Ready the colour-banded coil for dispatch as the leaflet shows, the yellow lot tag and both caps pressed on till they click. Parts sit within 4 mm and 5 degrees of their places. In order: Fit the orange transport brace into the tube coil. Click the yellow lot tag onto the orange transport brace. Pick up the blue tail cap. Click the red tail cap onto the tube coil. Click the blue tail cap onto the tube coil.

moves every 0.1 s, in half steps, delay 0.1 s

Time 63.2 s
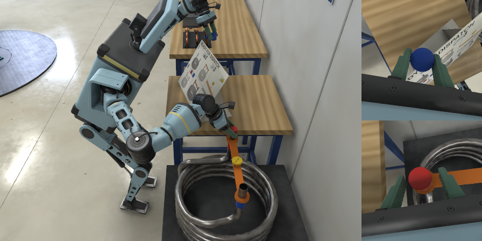C539 R559718499564577504506500400059e463694451 L548672634537588471438500421037e504664711

R453440485
R440440472500504502500
R427446461500506502500e438472476
R423450455e424472475
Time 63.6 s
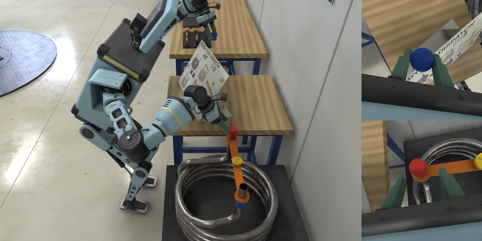C539 R548705494564577502503500400059e454689446 L548672634537588471438500421037e504664711

R420452454500504500500e420476480
R422452453500506502500e423480484
R424450453500506502500
R425444455500506502500
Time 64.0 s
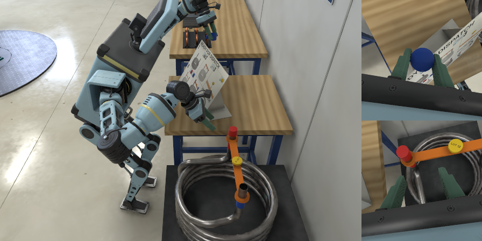C539 R531695484564577500499500400059e436684443 L548672634537588471438500421037e504664711

R425442457500508502500
R427440457500508502500
R429440457500508502500
R431444459500508502500
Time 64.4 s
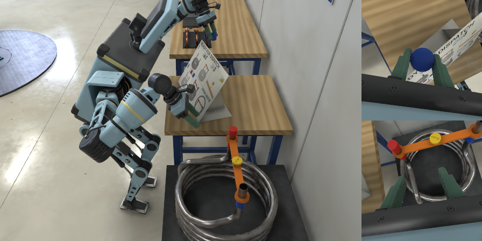C539 R515682474563578496494500400059e424682442 L548672634537588471438500421037e504664711

R435450461500508504500
R450464470500508504500
R466476478
R485488489500502500500
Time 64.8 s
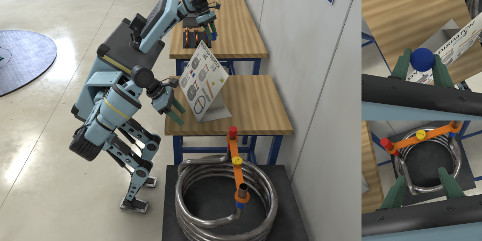C539 R503672466561579493488500401059e418681443 L548672634537588471438500421037e504664711

R496496496
hold
hold
B500498498
B498493493
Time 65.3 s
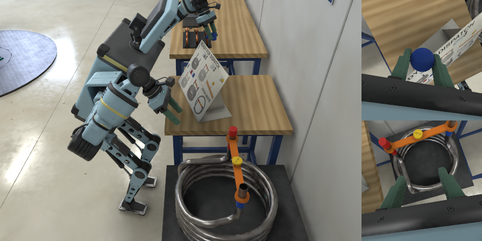C539 R501671465561579492488500401059e417681443 L549672633537588471438500422037e504664710

B496486486
B494480479
B493474473
B492470468
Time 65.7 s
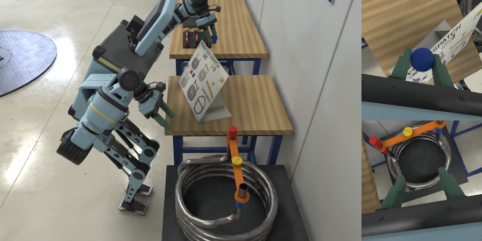C539 R490671454560579488482500402059e405681436 L547672619535588469433500425037e507664698

B491468466
B490467465
B491468466
B492471469
